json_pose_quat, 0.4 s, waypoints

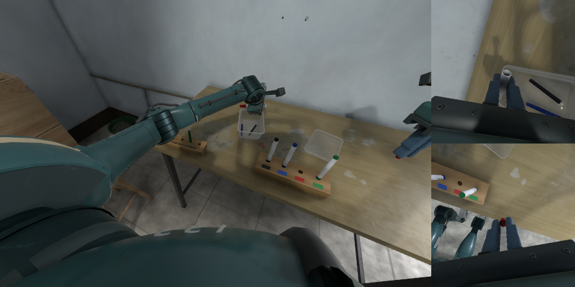R 513 -245 223, 0 0 -100, 56 -83 0, 12. L 724 131 115, 72 -9 -69, -69 -14 -71, 13. Base. Camera 101 36 496, 62 31 -72, 45 -89 0
{"right": {"position": [0.513, -0.245, 0.223], "rotation": [0.000, 0.956, 0.292, -0.002], "gripper": 0.012}, "left": {"position": [0.724, 0.131, 0.115], "rotation": [0.226, -0.683, 0.614, -0.325], "gripper": 0.013}, "base": [0.000, 0.000, 0.000]}

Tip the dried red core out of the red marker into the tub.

{"right": {"rotation": [0.001, 0.957, 0.290, -0.001], "gripper": 0.000}, "left": {"position": [0.740, 0.148, 0.097], "rotation": [0.301, -0.516, 0.764, -0.242], "gripper": 0.000}}
